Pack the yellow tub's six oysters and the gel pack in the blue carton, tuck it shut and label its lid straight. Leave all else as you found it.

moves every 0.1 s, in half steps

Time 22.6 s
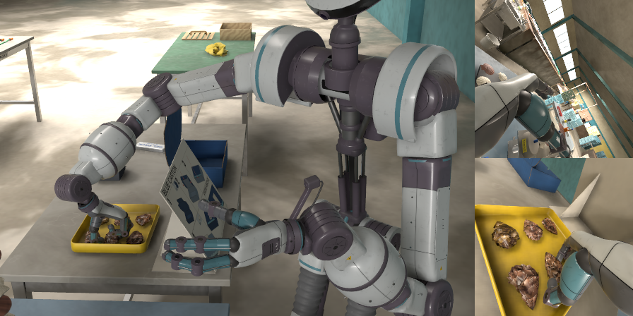C524 R399746628495600498587505550026t525525634i525588635m508555585e440641689 L477634456406489534534491593119t521513652i530370654m506370654e607717510

hold
R500498500t500507497m500500496
R500490500497500500500
R500474500496500501500
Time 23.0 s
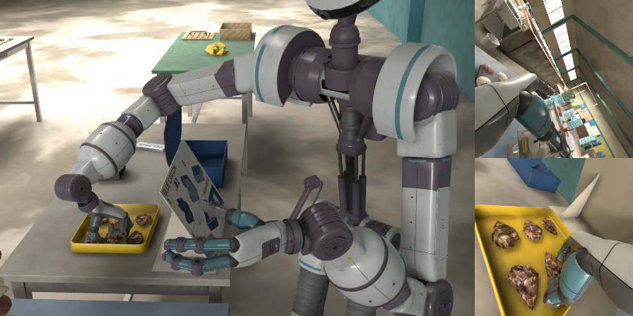C524 R399746628495600498587505550026t525525634i525589635m509555581e440640689 L477634456406489534534491593119t521513652i530370654m506370654e607717510

R500452503494500506500m500501498
R503426506491500508500
R507406519493502510500
R512396533496504510500
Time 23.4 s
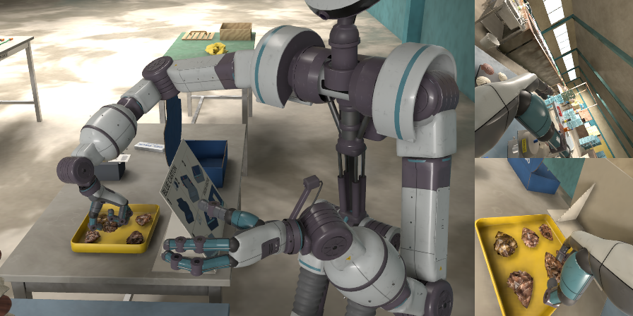C524 R399732629490599493586512549027t525525634i525589635m509556579e440625695 L477634456406489534535491593119t521513652i530370654m506370654e607717510

R517398553503506509500
R520402567508506509500
R523410575513508507500
R525418581515510505500
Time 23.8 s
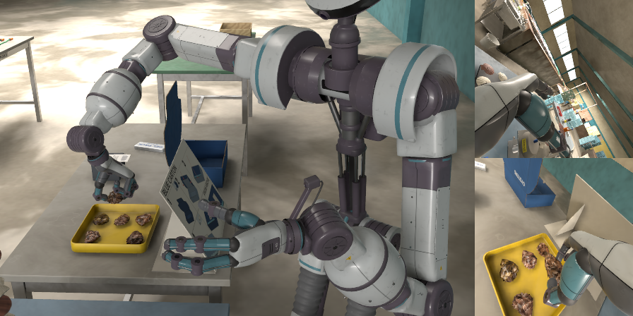C524 R403713641482598498587517546027t525525634i525589635m509556579e442592700 L477634456406489534535491593119t521513652i530370654m506370654e607717510

R525422584518510505500
R527426588520510503500
R530428588521510502500
R534430587523510500500
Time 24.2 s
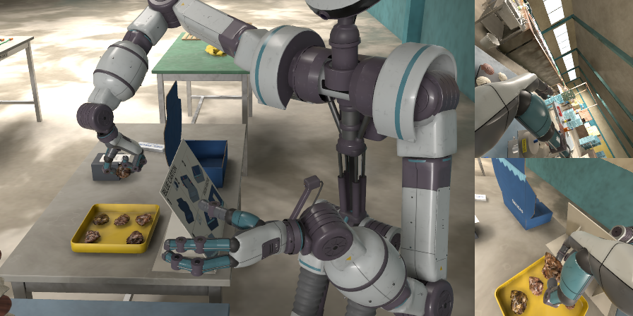C524 R408697659479597512590514542027t525525634i525589635m509556579e448566699 L477634456406489534535491593119t521513652i530370654m506370654e607717510

R540432584524510499500
R544434583527510496500
R550436580528508492500
R557438576529506486500
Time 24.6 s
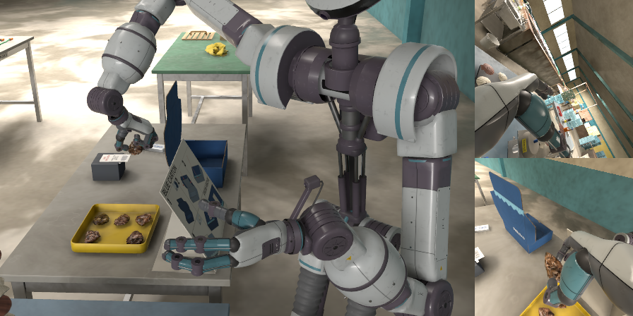C524 R417684677482594530592506538027t525525634i525589635m509556579e455550696 L477634456406489534535491593119t521513652i530370654m506370654e607717510

R565440570530506482500
R572446566532506478500
R577456565532502475500e498464466
R581470569527496474500
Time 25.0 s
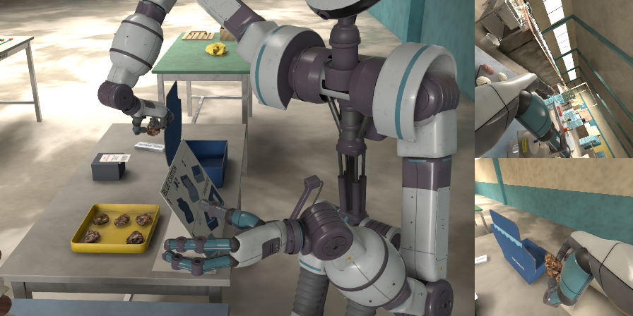C524 R431672691495587549593486534027t525525634i525589635m509556579e458540691 L477634456406489534535491593119t521513652i530370654m506370654e607717510

R582490574520488475500
R581512581512480478500
R575532583503470480500
R566548583495466486500
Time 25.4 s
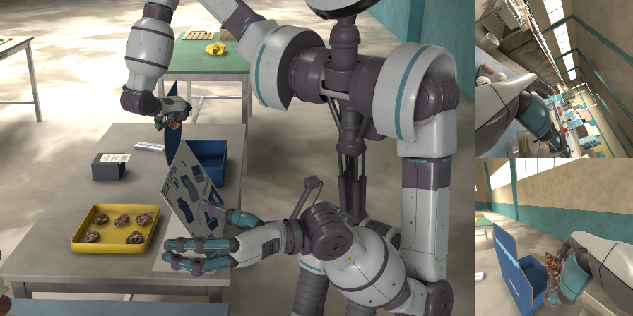C524 R448673707501583556584469544027t525525634i525589635m509556579e458536688 L477634456406489534535491593119t521513652i530370654m506370654e607717510

R558556577489464488500
R548560573485464490500
R541562566482464490500
R536562563479464493500
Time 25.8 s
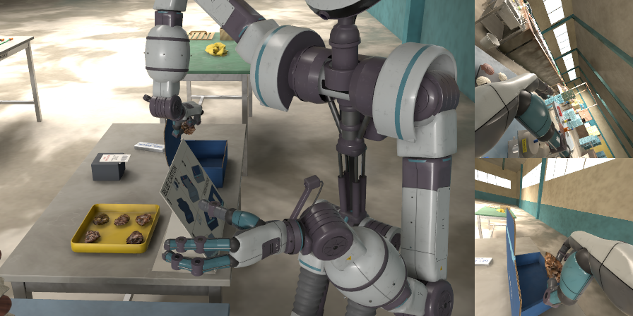C524 R458685722494588547568469566027t525525634i525589635m509556579e458538689 L477634456406489534535491593119t521513652i530370654m506370654e607717510

R534564561477464494500
R533564560479464495500
R533568560479464495500
R532570559477464494500e498542532
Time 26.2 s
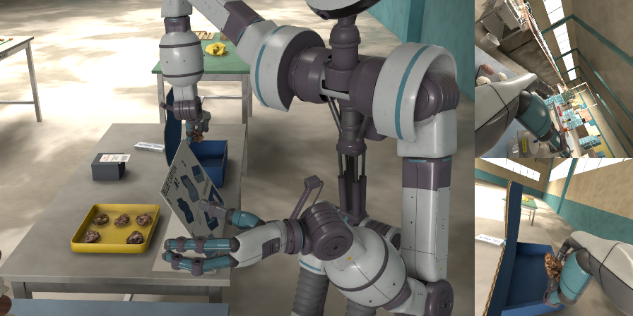C524 R464698734488594531548479585027t525525634i525589635m509556579e456543692 L477634456406489534535491593119t521513652i530370654m506370654e607717510

R530576560477464494500e501550541
R530582560479464495500e502562548
R533590560482466495500e496578548
R529598556482466495500e499590551
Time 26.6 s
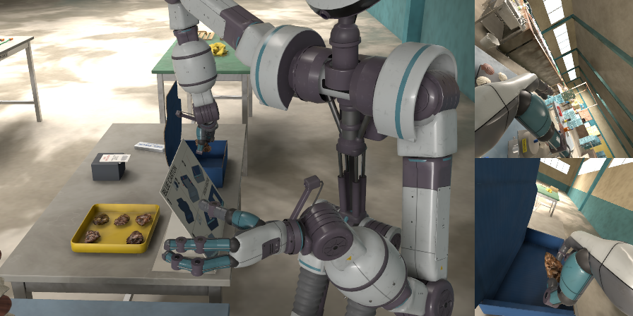C524 R469712744487598515528489595027t525525634i525589635m509556579e457554701 L477634456406489534535491593119t521513652i530370654m506370654e608717510

R522606543484470498500e494604545
R514612526490478501500e485616537
R505602511497486503500e481612524
R500584503500492503500
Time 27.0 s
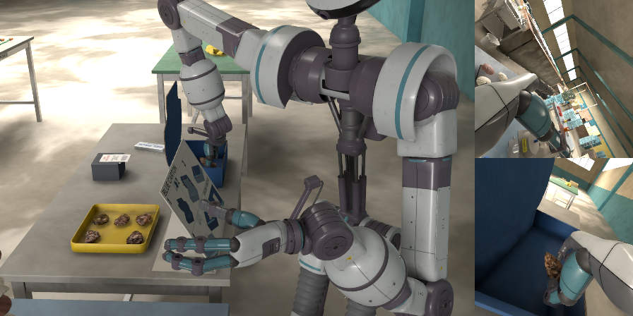C524 R474733751486599503511499599027t525525634i525589635m509556579e454576709 L477634456406489534535491593119t521513652i530370654m506370654e607717510

R500558500501494501500
R500538497
R501522499t500504499i501495499
R500512500501500501500t500501501i500497500
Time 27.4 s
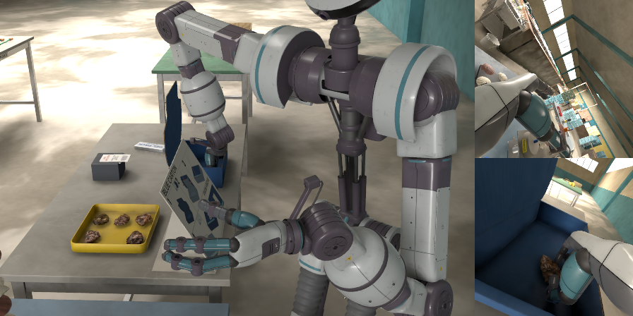C524 R474744751485599503507498600017t524532630i526583634m509556579e452585709 L477634456406489534535491593119t521513652i530370654m506370654e607717510

Rt500499502i500499500m500499502
Rm500499504
Rt500500503i500497500m500499505
Rm500500503
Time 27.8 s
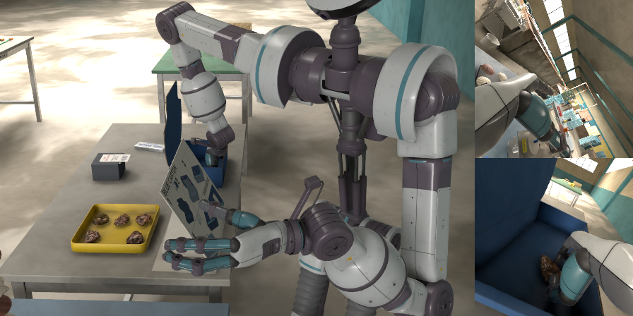C524 R474744751484599503507498600015t524533630i526583634m509555582e452585709 L477634456406489534535491593119t521513652i530370654m506370654e607717510

Rt500501503m500500501
R497508500t500497506i500500503m500500502
R497502500t498491510i498505505m500500506
R497500500t499486513i497515510m500500509
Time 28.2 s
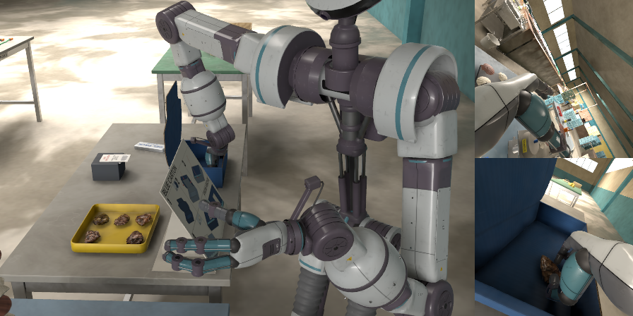C524 R474743751484599503507498600014t524534632i525583637m509555584e452584709 L477634456406489533535491593119t521513652i530370654m506370654e607717510

R499496499t500483512i497515508
R499488499500502500500t499483509i498510505m500500504
R497472500501504499500t499487505
R499438499501508496500t497497501
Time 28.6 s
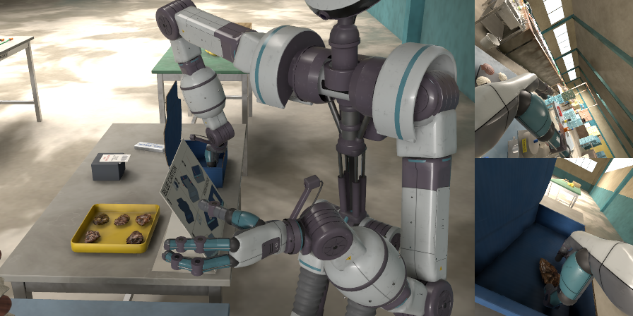C524 R474739751485599503508498600041t522515645i522599646m509554593e453580709 L477634456406489534534491593119t521513652i530370654m506370654e607717510

R497408494501512496500t497502500e523398486
R493390484506516497500t500503499e524384476
R484388471508522500500e519384462
R474396456513528502500e507398449
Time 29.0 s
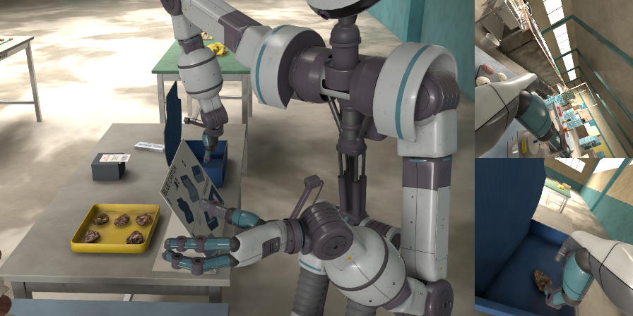C524 R472719748487599509519494598040t521516645i522599646m509554593e457559704 L477634456406489533534491593119t521513652i530370654m506370654e607717511

R461406443514530503500t501500500e500410442
R455418430517532506500e495428446
R453426426518534507500e497444450
R452436421520534509500e496460462
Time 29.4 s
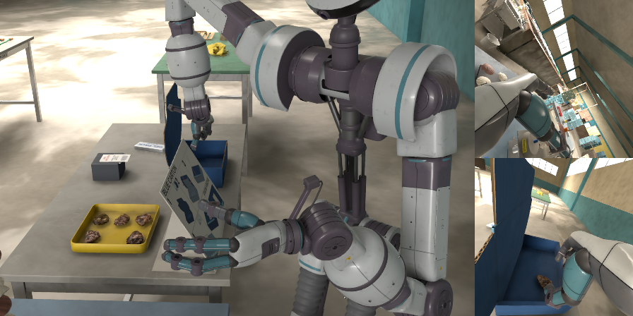C524 R464701736486596523541484590040t522517645i522599646m509554593e457543693 L477634456406489533534492594119t521513652i530370654m506370654e607717511

R452444421520534509500e496474470
R449450418520534509500e496486482
R448454420520534509500e493496487
R445456420518536510500e494502497
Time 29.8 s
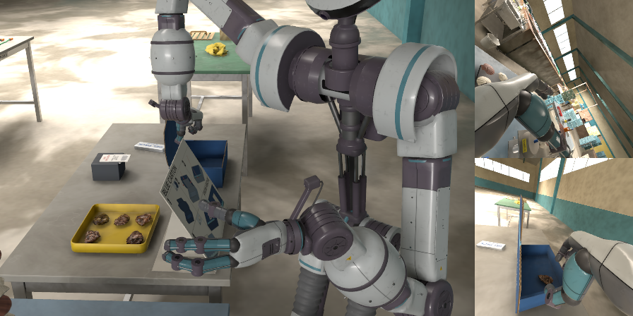C524 R455690721488591540562475575040t522517645i522599646m509554593e456539688 L477634456406489533534491593119t521513652i530370654m506370654e607717511

R442458420515536510500
R439460420511538512500
R436462423507538513500
R435468427503538514500
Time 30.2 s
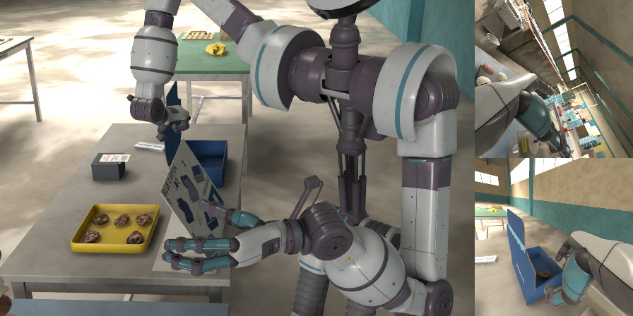C524 R445682707492586550578474557040t522517645i522599646m509554593e455540689 L477634456406489533534491593119t521513652i530370654m506370654e607717511

R435474432495538515500
R436482442487536515500
R440490452483532517500
R444500457480530517500
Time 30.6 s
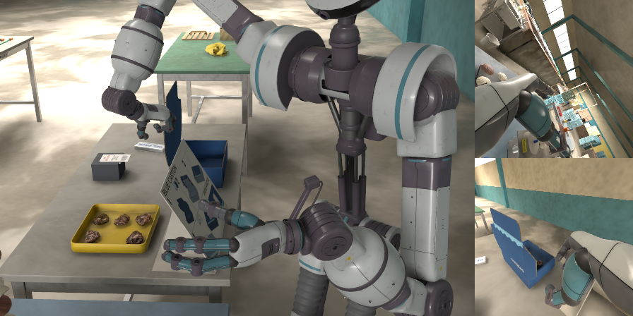C524 R432677694496588548592485536040t522517645i522599646m509554593e456542692 L477634456406489534535491593119t521513652i530370654m506370654e607717510

R446508455478532518500
R446514452480534517500
R447522448484534515500
R449532444486536514500
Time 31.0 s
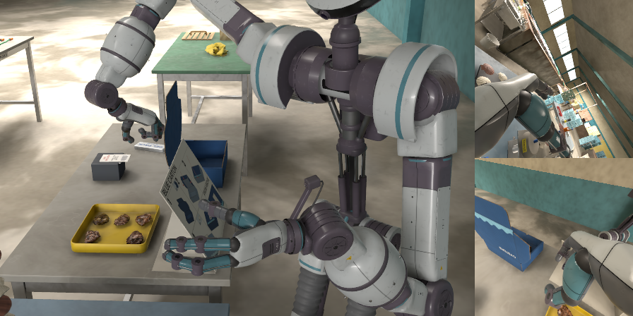C524 R421679684495593537599499515040t522517645i522599646m509554593e456548697 L477634456406489534535491593119t521513652i530370654m506370654e607717511

R452538441488536514500
R453544440491538511500
R454548436493538510500e469566505
R456554434494540508500
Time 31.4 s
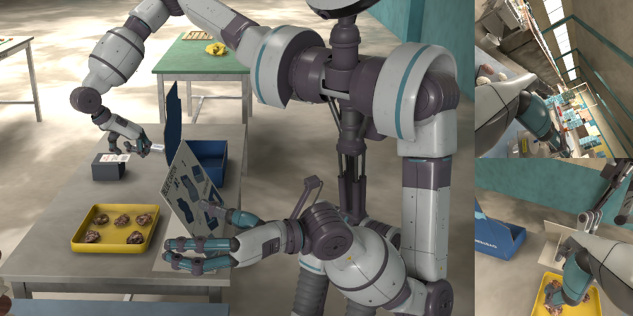C524 R412687672497595532599507488040t522517645i522599646m509554593e451561699 L477634456406489534534491593119t521513652i530370654m506370654e607717510

R459558434494540508500
R460562436496540507500
R463568439494538506500
R468576450493536501500
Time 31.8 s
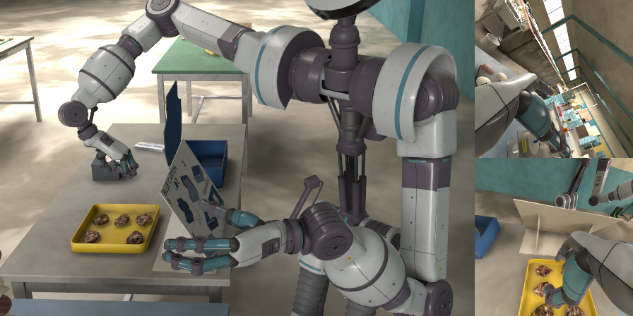C524 R403701657502596530590511458040t522517645i522599646m509554593e445579700 L477634456406489533534491593119t521513652i530370654m506370654e607717510

R475580466490532498500
R486568486490522496500
R496548501493510496500
R501524507496504499500
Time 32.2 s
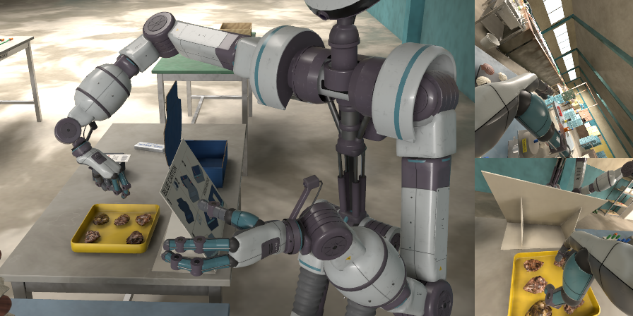C524 R399714652510597523582506443040t522517645i522599646m509554593e442594700 L477634456406489534535491593119t521513652i530370654m506370654e607717510

hold
R501500501500500500500
R501500499
hold
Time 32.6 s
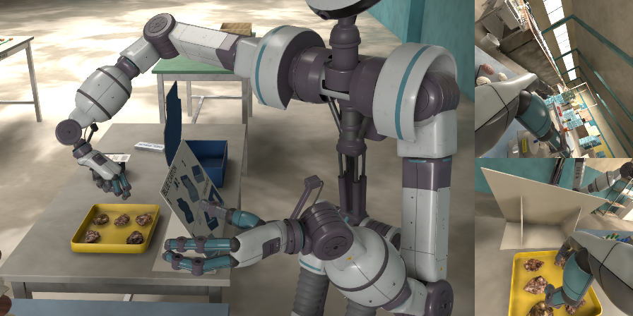C524 R400715653510597523582505443040t522517645i522599646m509554593e442595700 L477634456406489534534491593119t521513652i530370654m506370654e607717510

hold
R501512504496500504500t499497505i499504506
R505524511490498507500t500497507i500505508
R510544521484498510500t498497507i500503507
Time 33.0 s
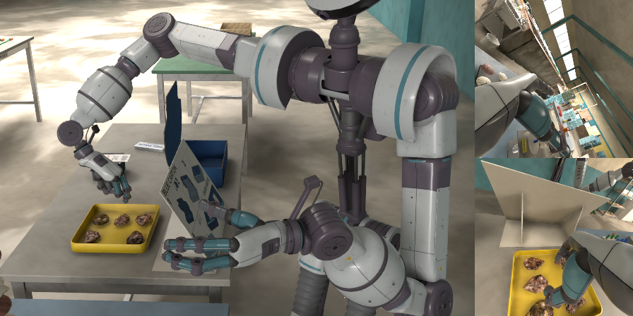C524 R400717653508597521582505443043t521515648i521602650m509554593e442594701 L477634456406489534535491593119t521513652i530370654m506370654e607717510

R511558526480498514500t500499504i500501503
R512572527477498517500t501499502
R509576524479498515500t504499500
R507570516486498511500t501499500
